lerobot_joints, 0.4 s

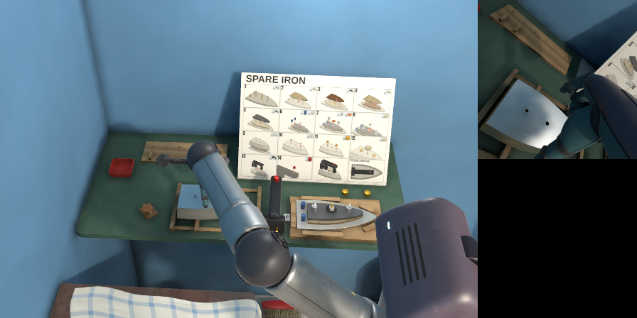R joints -43 47 -65 77 22 49 33, 662 -21 936, -1 -2 -100, 71 -71 0, 72, tips 15 -12 123, 15 105 124, 6 44 74, -10 40 66, -21 39 60. Torso joints 545. Base. Camera -202 623 2014, 56 -48 -67, -66 -75 0
{"j1.pos": -42.6, "j2.pos": 47.0, "j3.pos": -64.7, "j4.pos": 77.4, "j5.pos": 21.5, "j6.pos": 48.6, "j7.pos": 33.1, "grip.pos": 75, "thumb_x.pos": 14.6, "thumb_y.pos": -12.1, "thumb_z.pos": 123.0, "index_x.pos": 15.4, "index_y.pos": 105.4, "index_z.pos": 123.6, "middle_x.pos": 6.2, "middle_y.pos": 43.8, "middle_z.pos": 74.3, "ring_x.pos": -9.7, "ring_y.pos": 40.2, "ring_z.pos": 66.0, "little_x.pos": -21.1, "little_y.pos": 38.8, "little_z.pos": 59.7, "t1.pos": 545.5, "forward.pos": 0.0, "left.pos": 0.0, "turn_left.pos": 0.0}

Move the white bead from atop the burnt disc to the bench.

{"j1.pos": -42.9, "j2.pos": 41.0, "j3.pos": -64.5, "j4.pos": 81.9, "j5.pos": 20.0, "j6.pos": 46.0, "j7.pos": 26.5, "grip.pos": 45, "thumb_x.pos": 15.4, "thumb_y.pos": 6.1, "thumb_z.pos": 120.0, "index_x.pos": 15.8, "index_y.pos": 79.4, "index_z.pos": 110.4, "middle_x.pos": 6.2, "middle_y.pos": 43.8, "middle_z.pos": 74.2, "ring_x.pos": -9.7, "ring_y.pos": 40.2, "ring_z.pos": 65.7, "little_x.pos": -21.2, "little_y.pos": 39.3, "little_z.pos": 59.4, "t1.pos": 545.5, "forward.pos": 0.0, "left.pos": 0.0, "turn_left.pos": 0.0}
